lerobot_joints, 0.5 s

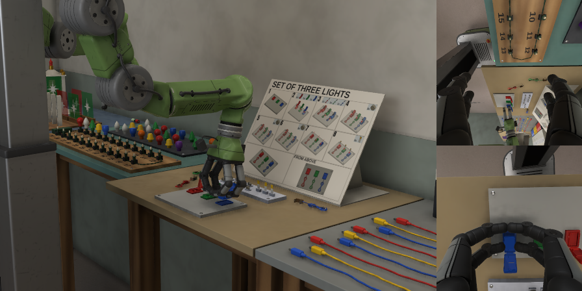R joints 5 -29 40 77 136 125 46, 320 -217 28, -21 2 -98, 9 100 0, 0, tips 18 -9 130, 18 4 130, -18 16 131, -18 -15 131. L joints 25 -31 80 56 134 155 -92, 401 261 200, -6 -37 -93, 99 -14 -1, 126, tips 18 74 147, 18 -74 147, -18 -74 147, -18 74 147. Torso joints 836. Base. Camera -715 -1334 489, 66 72 -21, 73 -68 0
{"right_j1.pos": 4.8, "right_j2.pos": -28.9, "right_j3.pos": 40.2, "right_j4.pos": 77.4, "right_j5.pos": 136.0, "right_j6.pos": 125.4, "right_j7.pos": 46.1, "right_grip.pos": 0, "right_thumb_x.pos": 18.4, "right_thumb_y.pos": -8.6, "right_thumb_z.pos": 130.2, "right_index_x.pos": 18.4, "right_index_y.pos": 4.4, "right_index_z.pos": 129.9, "right_middle_x.pos": -18.4, "right_middle_y.pos": 15.5, "right_middle_z.pos": 130.7, "right_ring_x.pos": -18.4, "right_ring_y.pos": -14.8, "right_ring_z.pos": 130.9, "left_j1.pos": 24.9, "left_j2.pos": -31.0, "left_j3.pos": 79.6, "left_j4.pos": 55.8, "left_j5.pos": 134.0, "left_j6.pos": 154.9, "left_j7.pos": -92.1, "left_grip.pos": 100, "left_thumb_x.pos": 18.4, "left_thumb_y.pos": 74.0, "left_thumb_z.pos": 146.6, "left_index_x.pos": 18.4, "left_index_y.pos": -74.1, "left_index_z.pos": 146.5, "left_middle_x.pos": -18.4, "left_middle_y.pos": -74.1, "left_middle_z.pos": 146.5, "left_ring_x.pos": -18.4, "left_ring_y.pos": 74.1, "left_ring_z.pos": 146.5, "t1.pos": 835.8, "forward.pos": 0.0, "left.pos": 0.0, "turn_left.pos": 0.0}

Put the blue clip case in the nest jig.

{"right_j1.pos": 4.7, "right_j2.pos": -28.0, "right_j3.pos": 38.6, "right_j4.pos": 76.6, "right_j5.pos": 136.9, "right_j6.pos": 123.5, "right_j7.pos": 47.9, "right_grip.pos": 0, "right_thumb_x.pos": 18.4, "right_thumb_y.pos": -7.3, "right_thumb_z.pos": 129.6, "right_index_x.pos": 18.4, "right_index_y.pos": 1.8, "right_index_z.pos": 129.0, "right_middle_x.pos": -18.4, "right_middle_y.pos": 12.5, "right_middle_z.pos": 129.4, "right_ring_x.pos": -18.4, "right_ring_y.pos": -11.8, "right_ring_z.pos": 129.7, "left_j1.pos": 24.9, "left_j2.pos": -30.9, "left_j3.pos": 79.6, "left_j4.pos": 55.7, "left_j5.pos": 134.0, "left_j6.pos": 154.9, "left_j7.pos": -92.0, "left_grip.pos": 100, "left_thumb_x.pos": 18.4, "left_thumb_y.pos": 74.0, "left_thumb_z.pos": 146.6, "left_index_x.pos": 18.4, "left_index_y.pos": -74.1, "left_index_z.pos": 146.5, "left_middle_x.pos": -18.4, "left_middle_y.pos": -74.1, "left_middle_z.pos": 146.5, "left_ring_x.pos": -18.4, "left_ring_y.pos": 74.1, "left_ring_z.pos": 146.5, "t1.pos": 835.8, "forward.pos": 0.0, "left.pos": 0.0, "turn_left.pos": 0.0}
